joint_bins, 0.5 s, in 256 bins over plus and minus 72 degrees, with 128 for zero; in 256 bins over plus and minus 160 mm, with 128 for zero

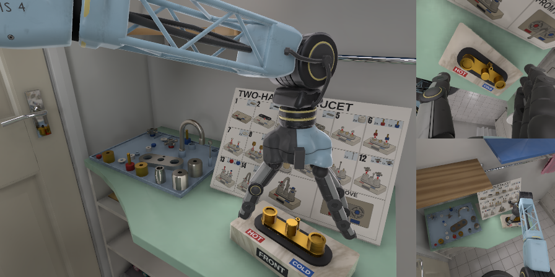R joints 12 19 -14 86 -2 76 41, 653 -283 923, -5 -10 -99, 42 -91 7, 152, tips 0 -91 177, 30 91 178, 0 89 179, -30 90 180. Torso joints 172. Camera 249 -393 1250, 72 56 -40, 61 -79 -1

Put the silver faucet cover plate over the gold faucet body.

126 126 129 128 127 130 126 226 128 140 129 128 117 128 128 117 128 128 113 129 128
